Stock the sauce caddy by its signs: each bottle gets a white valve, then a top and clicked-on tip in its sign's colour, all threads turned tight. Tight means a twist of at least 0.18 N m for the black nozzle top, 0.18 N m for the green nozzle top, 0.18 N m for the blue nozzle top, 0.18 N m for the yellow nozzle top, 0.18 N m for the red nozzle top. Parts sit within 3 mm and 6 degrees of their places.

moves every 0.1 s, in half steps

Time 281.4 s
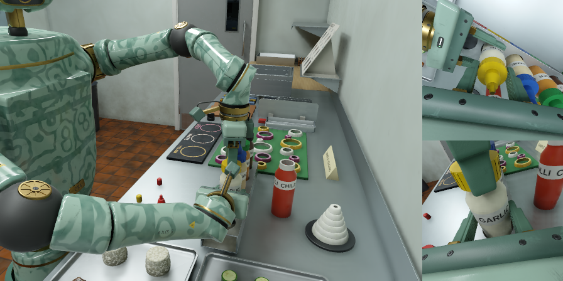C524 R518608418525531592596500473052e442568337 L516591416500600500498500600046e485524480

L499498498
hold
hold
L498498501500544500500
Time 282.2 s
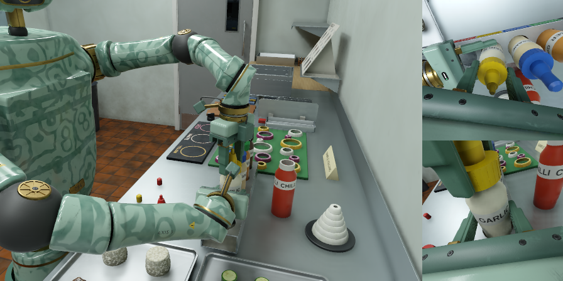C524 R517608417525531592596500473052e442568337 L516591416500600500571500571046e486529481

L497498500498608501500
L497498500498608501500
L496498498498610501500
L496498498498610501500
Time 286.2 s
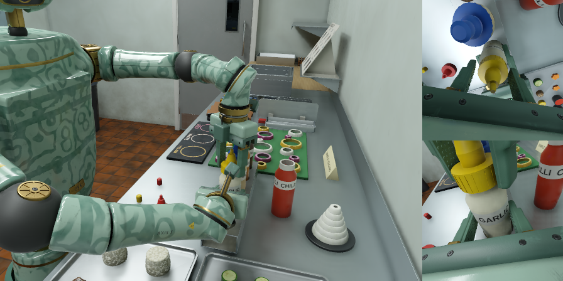C524 R517608417525531592596500473052e442568337 L516592416500600500571500429057e488543482

L498498501500390500500
L498498501501390502500
L500498500501392502500
L499498498500394500500
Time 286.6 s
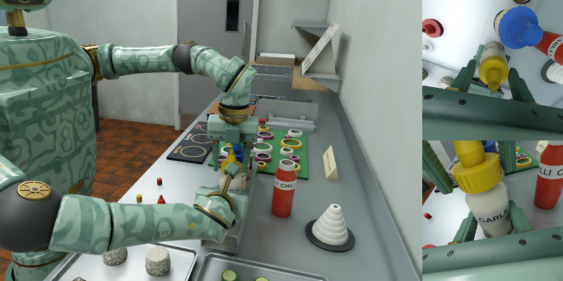C524 R517608417525531592596500473052e442568337 L516592416500600500600500502057e487537482

L500500500500400500500
L498500501500436500500
L498498501500474500500
hold
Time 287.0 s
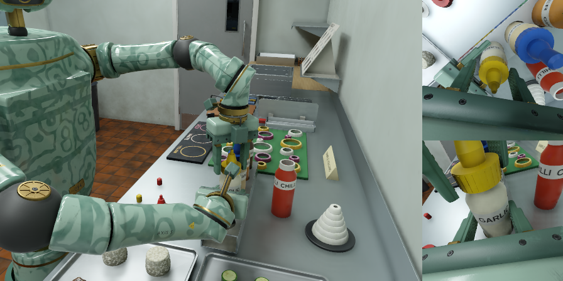C524 R517608417525531592596500473052e442568337 L516592416500600500592500540057e487533482

L500500500500502500483
L500500500
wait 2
L498500501500500500493
L498500501500500500504
hold
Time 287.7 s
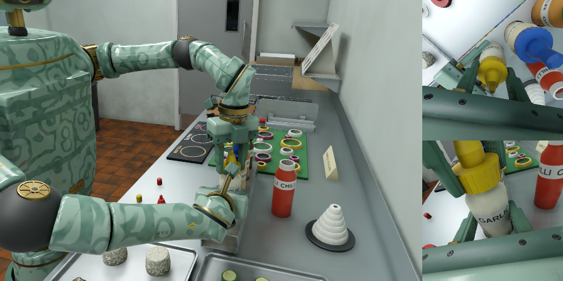C524 R517608417525531592596500473052e442568337 L516592416500600500592500539046e487533482

hold
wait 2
L497500500500544500500
L497500500500590500500
L497500500498608501500
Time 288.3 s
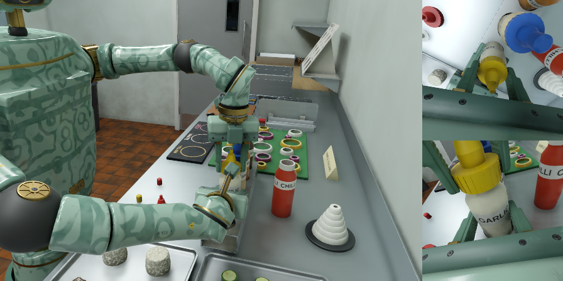C524 R517608417525531592596500473052e442568336 L516592416500600500600500499046e487536482

L497500500498610501500
L497500500500612500500
L497498500500612500500
L497498500500612500500
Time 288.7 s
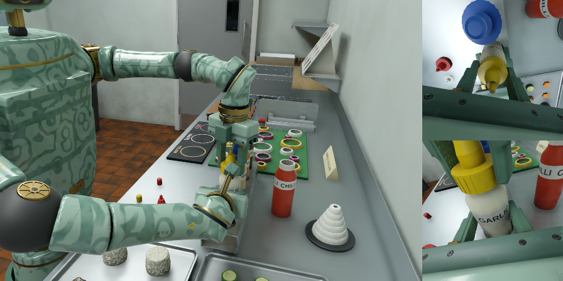C524 R517608418525531592596500474052e442568336 L516592416500600501568500427046e488542482

L497498500498610501500
L497498500498610501500
L497498500498612501500
L497498500497612500500
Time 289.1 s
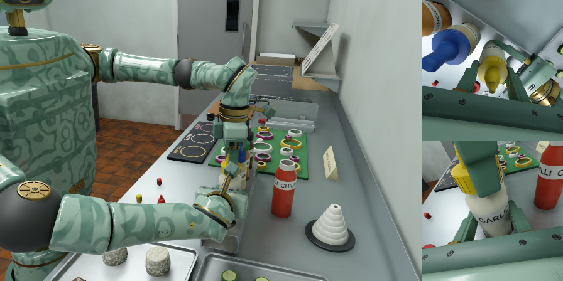C524 R517608418525531592596500474052e442568337 L516592416500600501495501400046e487548481

L497498500497612500500
L497498500497610500500
L499498498497612500500
L499498498499612498500
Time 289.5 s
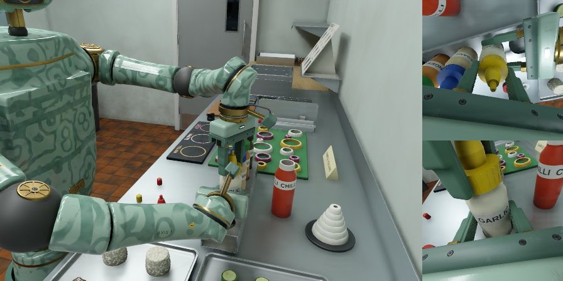C524 R518608417526531591596500473052e442568336 L516592416500600500424500435046e487554480

L499498498499604498500
L497498500498568501500
hold
hold
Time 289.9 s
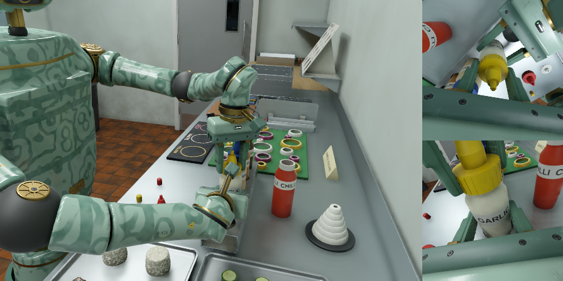C524 R517608417526531591596500473053e442568336 L516592416500600500405500469046e486558478

hold
L497500500500514500500
L497500500500526500500
L497500500498522501500
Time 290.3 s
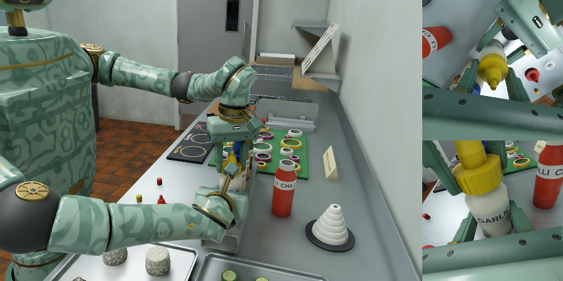C524 R517608417527531591596500472053e442568336 L516592416501600500402501478047e486558478

hold
hold
R498498504500496500519 L496500498500504500514
hold
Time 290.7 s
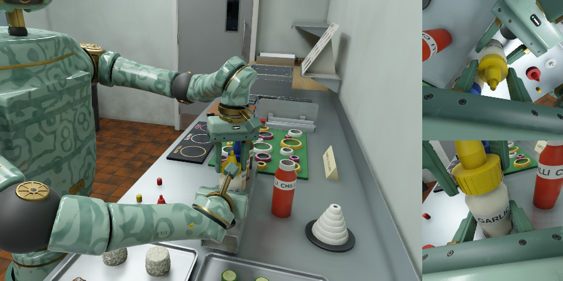C524 R517608417526531592596500473069e442568336 L516592416500600500402500481061e486558478

hold
L501498502
R498498497 L500494500
R495494484 L500472500
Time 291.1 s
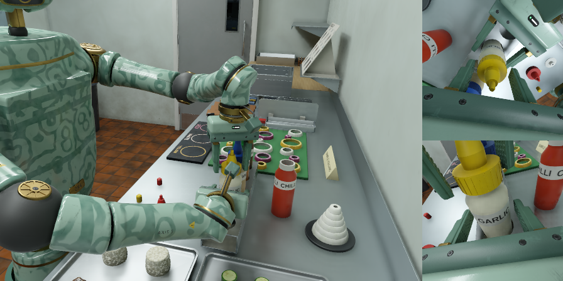C524 R517608417525531592596500474072e442568337 L516591416500600500402500481060e486558478

R490488467 L498446501500498500500
R485482451 L498416501500496500500
R483480442 L494406502500492500500
R484482449 L478426507500490500500e505424516
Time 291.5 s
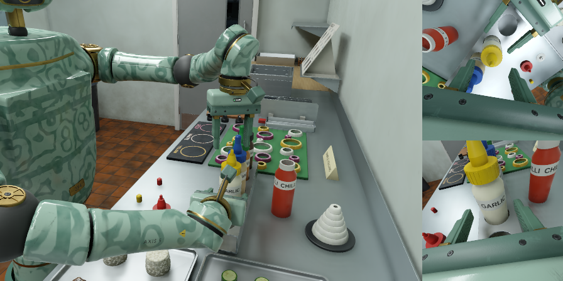C524 R515605407525531592596500473072e438566330 L515575416500600500403500477060e487546478

R488488464 L457464516501488502475
R494492482 L437510526500488500500
L423548528500488500500
L417566530501490502500
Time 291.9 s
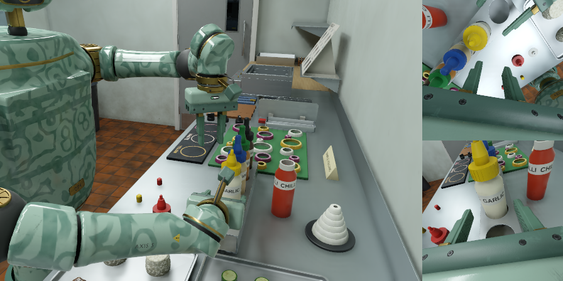C524 R513603403525531592597500474072e436564327 L502578421501600500405501469035e488543488

R500500500 L417566530500490503500
L416568529500490503500
L416568529500490503500
L415570530501490502500
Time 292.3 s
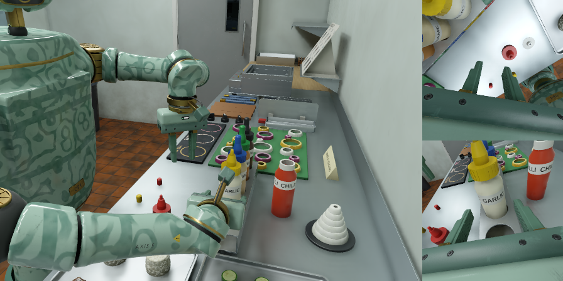C524 R514603403525531592597500474072e436564327 L485593427500600500407500462035e488551497

L416568529500488500500
L416566529500488500500
L417564530500490503500e489550519
L417566530500490503500e487556515
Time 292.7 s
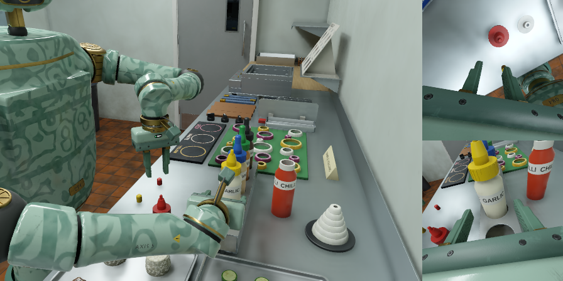C524 R514604403525531592597500474072e436565327 L467607433500600500411500455035e486560502

L422564527500490500500
L436552521500492500500
L451536515
L472520509501498502500
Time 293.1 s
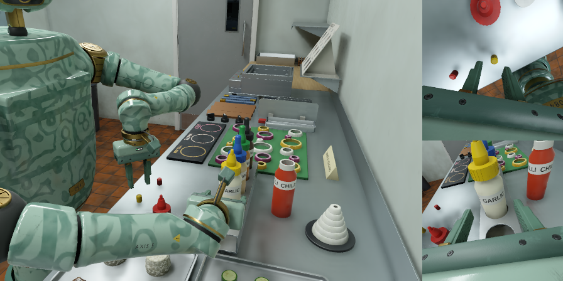C524 R514603403525531592597500474072e436565327 L455617437500600500413500451035e484569503

hold
hold
hold
hold
L503520498
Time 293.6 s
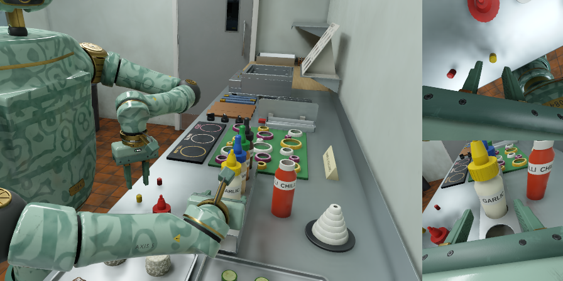C524 R514603403525531592597500474072e436565327 L455618437500600500413500451035e483569503

L504542495
L502550496
L500542497
L499524498
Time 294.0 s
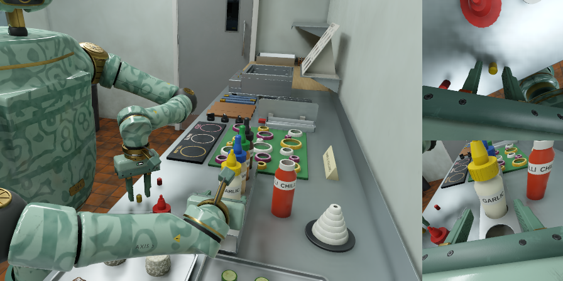C524 R514604403525531592597500474072e436565327 L455627436500600501413500451035e480576503

L498508501
hold
L500498500497498500471
hold
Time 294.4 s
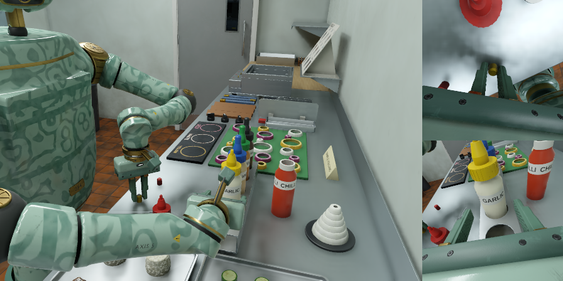C524 R514603403525531592597500474072e436565327 L455628436500600500413500450015e480577504

L498500501500500500500
L498500501
hold
hold
hold
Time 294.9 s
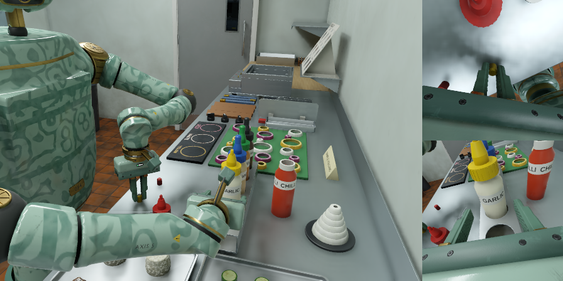C524 R514603403525531592597500474072e436565327 L455628436500600500413500450014e480577504

L502476499
L506450498500496500500e515466493
L524432492500488500500
L546426485500476500500
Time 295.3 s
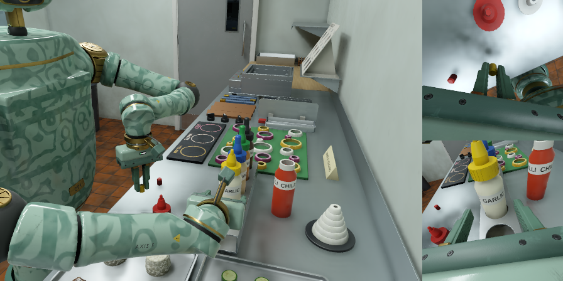C524 R513603403525531592597500474072e436564327 L459617435500600500416500445014e483571503

L561430478501468502500
L567436476501464502500
L570438477500464500500
L572438475500464497500
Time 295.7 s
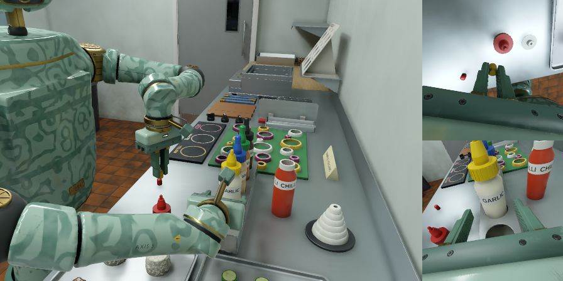C524 R514604403525531592596500474072e436565327 L474603430499600500434499425014e487557501

L572438475502464499500
L570440477500464500500
L569440475500466500500
L570438477499464498500
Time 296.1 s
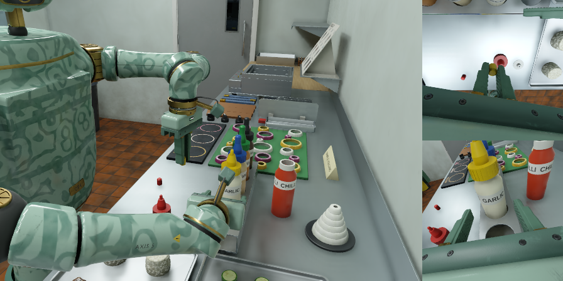C524 R514604403525531592596500474072e436565327 L489590425499600500455500411014e488545497

L570438477499464498500
L570440477502464499500
L569440475502464499500
L571440474499464498500
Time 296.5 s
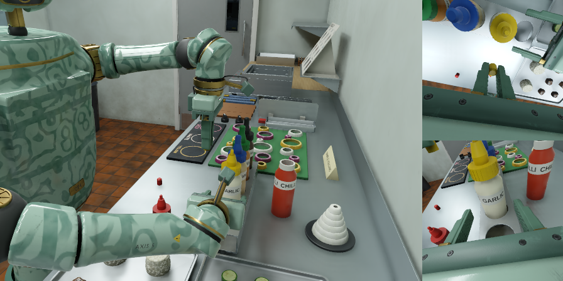C524 R514604403525531592596500474072e436565327 L504577420499600500481500402014e488535490

L567448476499466498500
L560462479500470497500
L537492486500480497500
L518518494
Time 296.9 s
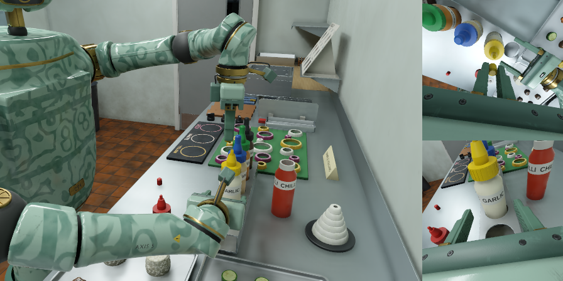C524 R514604403525531592596500474072e436564327 L514572416500600500499500400014e486529482

L504522499500498500500
hold
hold
hold
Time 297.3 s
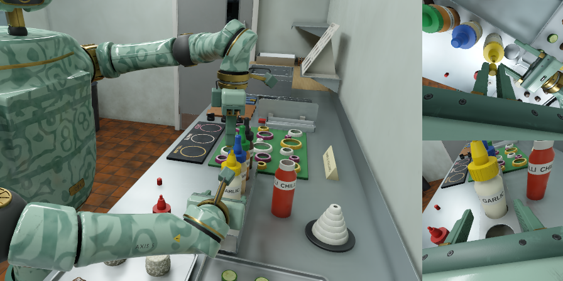C524 R514603403525531592597500474072e436564327 L515574416500600500500500400014e486531481

hold
L506500501
L512502499
L509510498
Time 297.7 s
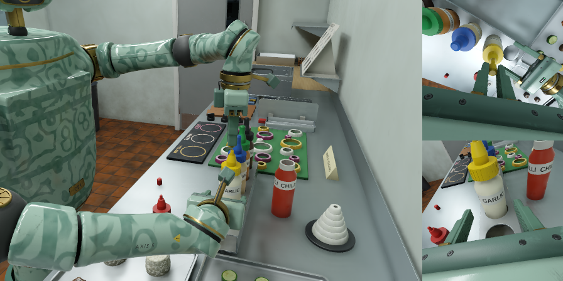C524 R514603403525531592596500474072e436564327 L516574416499600500500500400014e486532481

L502520499
L498524501
L498524501
L500524500
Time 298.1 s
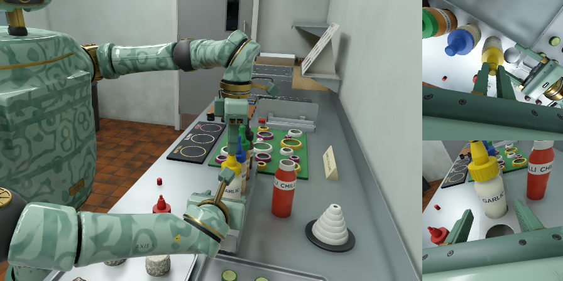C524 R514603403525531592597500474072e436564327 L516579416500600500499500400014e487535481

L500522500
L498522501
L500520500
L500510500
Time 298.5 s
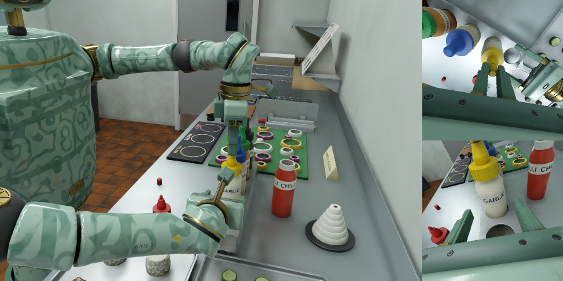C524 R513603403525531592597500474072e436565327 L516580416500600500499500400015e487536481

L500498500
L500490500
L498482501
hold
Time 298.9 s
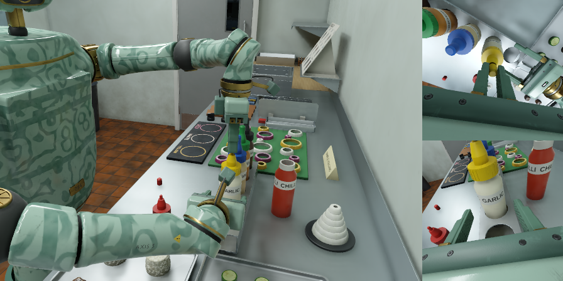C524 R514603403525531592597500474072e436565327 L516578416500600500500500400014e487534481

L498494501
hold
hold
L498506501
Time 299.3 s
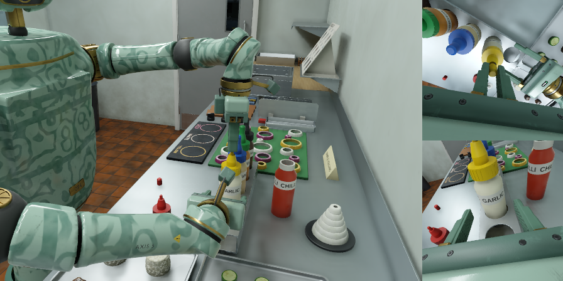C524 R514603403525531592596500474072e436564327 L516578416500600500500500400014e487534481

L498514501500500500511
hold
hold
hold
hold
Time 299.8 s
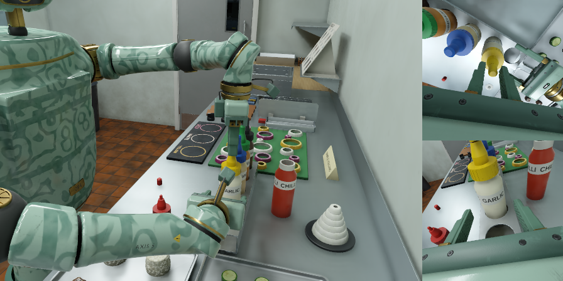C524 R514603403525531592597500474072e436564327 L516580416500600500499500400025e487535481

L498488501
L498478501
L498476501
L498478501
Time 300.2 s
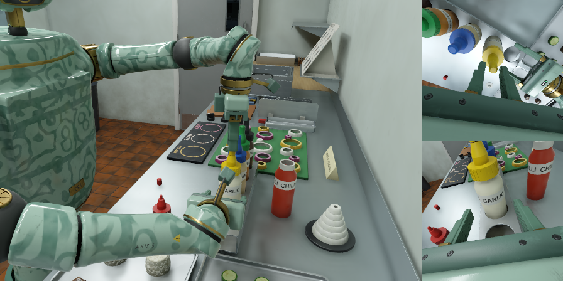C524 R514603403525531592597500474072e436564327 L516576416500600500500500400025e487533481

hold
hold
hold
L498498501500500500481
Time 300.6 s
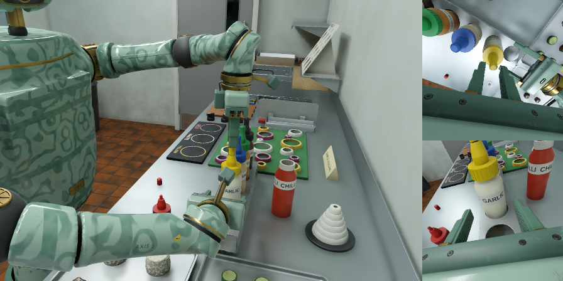C524 R514604403525531592597500474072e436565327 L516575416500600500500500400025e486532481

hold
hold
hold
L500504500
L500514500
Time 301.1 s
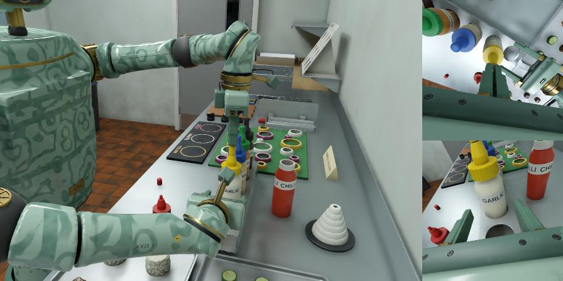C524 R514603403525531592597500474072e436564327 L516575416500600500500500400003e486532481

L499520498
L498524501
R500500500 L498528501500500500500
hold
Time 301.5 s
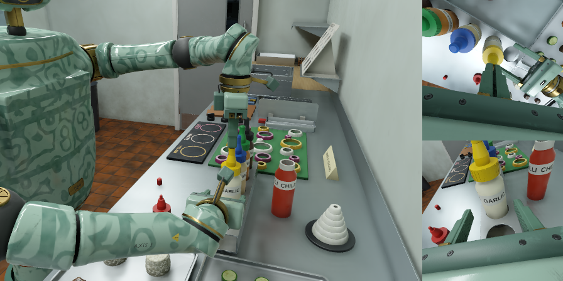C524 R513603403525531592597500474072e436564327 L516576416501600499500499400003e487534481

L500516500
L500500500
L500492500501500502523
hold
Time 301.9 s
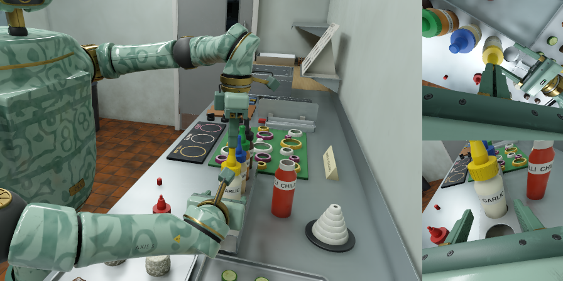C524 R514604403525531592596500474072e436565327 L517576416500600500500500400003e487533481

hold
L498496501
L500508500
L500524500
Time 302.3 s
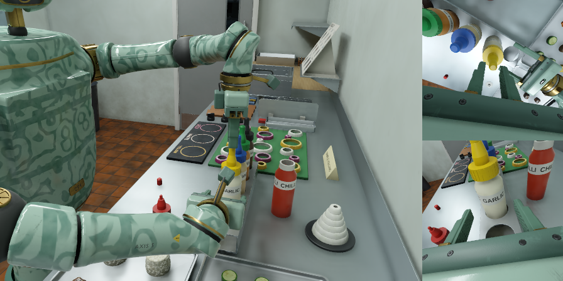C524 R514603403525531592596500474072e436564327 L516576416500600500500500400026e487533481

L498528501
L498514501
hold
hold
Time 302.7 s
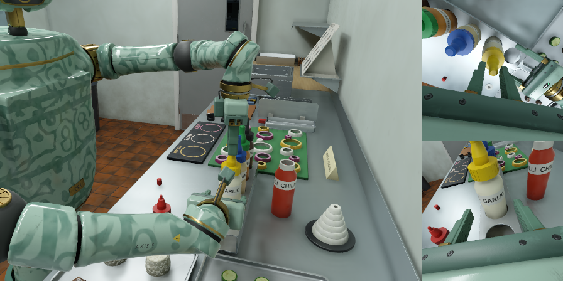C524 R514603403525531592597500474072e436564327 L516579416500600500500500400026e487535481

L498500501500500500481
hold
hold
L500498500
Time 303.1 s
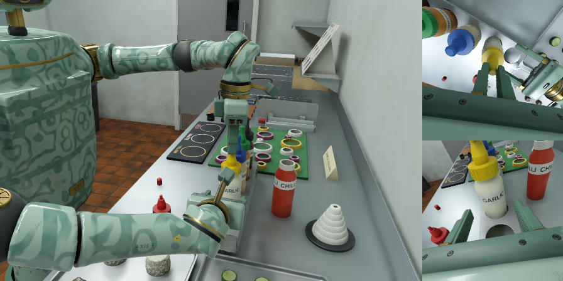C524 R514603403525531592597500474072e436564327 L516579416500600500500500400014e487535481

L500496500
L500488500
L498486501
L497488500
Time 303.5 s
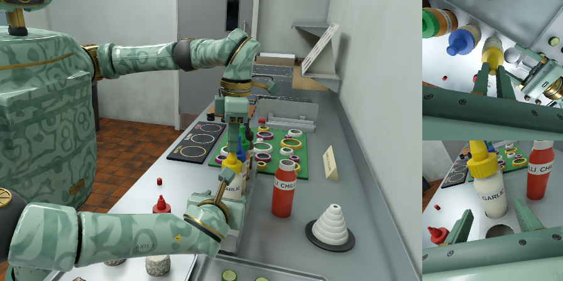C524 R514603403525531592597500474072e436564327 L516578416500600500500500400014e487535481

hold
hold
L498496501
L498498501
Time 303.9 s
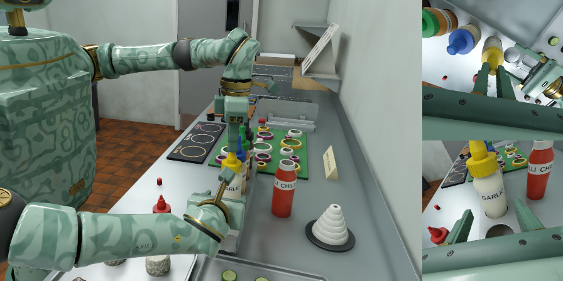C524 R514603403525531592597500474072e436564327 L516578416500600500500500400014e487534481

L499500498
L498504497
L498504497
L497504500
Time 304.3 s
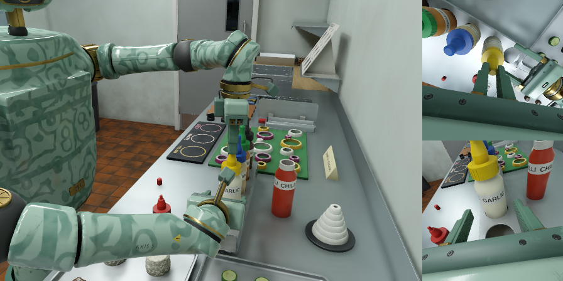C524 R514603403525531592597500474072e436564327 L516579416500600500500500400014e487535481

L498500501
L498500501500500500517
hold
hold
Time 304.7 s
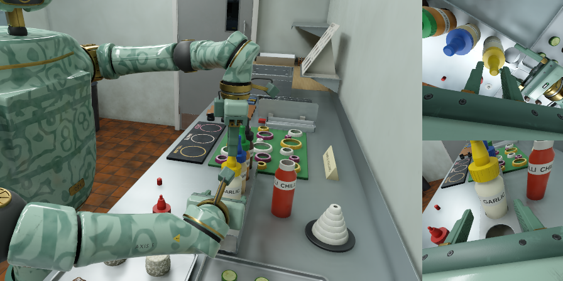C524 R514603403525531592596500474072e436564327 L516579416500600500500500400031e487535481

hold
R496496491 L500486500
R490488470 L501462502
R484480447 L520462507499504496500
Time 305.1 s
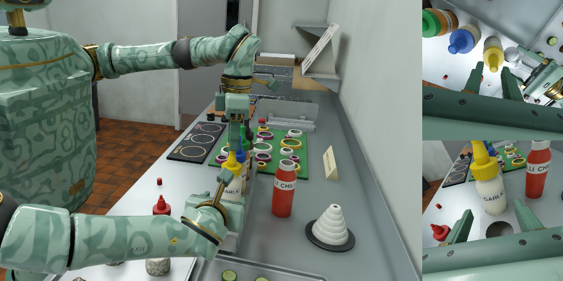C524 R512602399525531592596500474072e435564325 L517575416500600500499500400031e487533480

R478474429 L552486515500512490500
R477472417e466472458 L581512524500518487531
R477472417 L596526527499520486500
R478474426 L600530529498520484500
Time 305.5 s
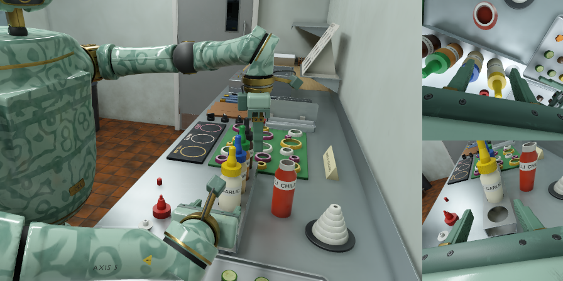C524 R508597382525531592596500473072e427559316 L534577421508600499487500401062e487536478

R482478443 L599530530497520482500
R490486464 L588528526498520484500
R496494485 L569522521497516487500
L545514513498510491500
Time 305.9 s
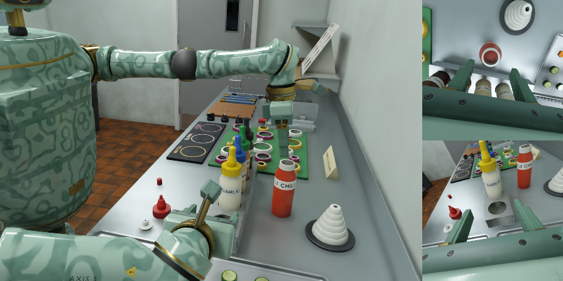C524 R506594375525531592596500474072e424557313 L551583426517598495474500403062e486541474

hold
L504500499
hold
hold
hold
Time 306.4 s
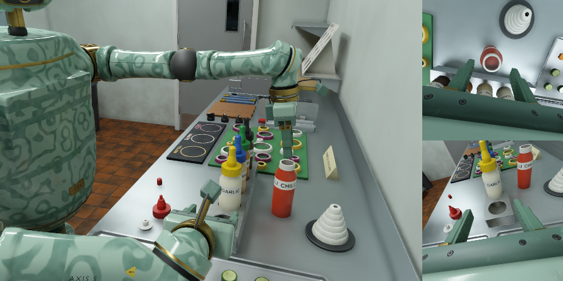C524 R506594375525531592596500474072e424557313 L552583426518598495473500404062e486541472

L501512502499500498500
L501526502
L503534500
L502534499
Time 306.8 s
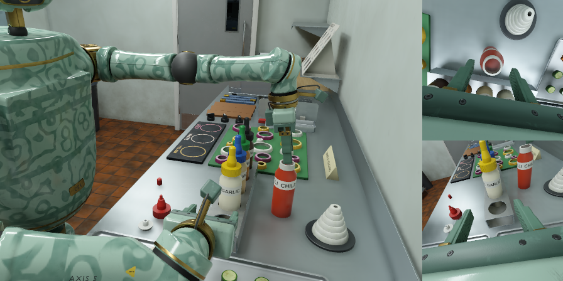C524 R506594376525531592596500474072e424557313 L553588426518598495473500404062e486543473

L500534497
L500528500
L500516500
hold
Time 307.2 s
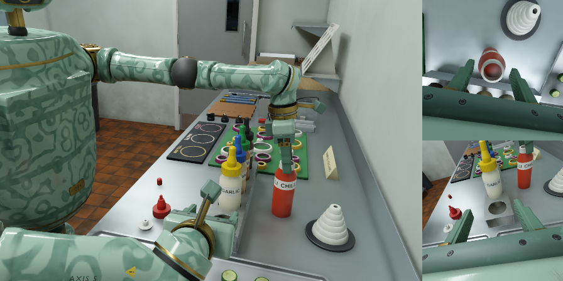C524 R506594376525531592596500474072e424557313 L553594426518598495474500404062e486546473

hold
L498498501500500500469
hold
hold
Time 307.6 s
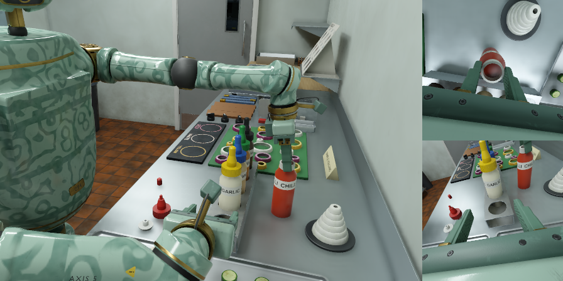C524 R506594376525531592596500474072e424557313 L553594426518598495473500404037e486546473

hold
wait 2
L497474500
L496444498500498500500
R498498501 L490414493
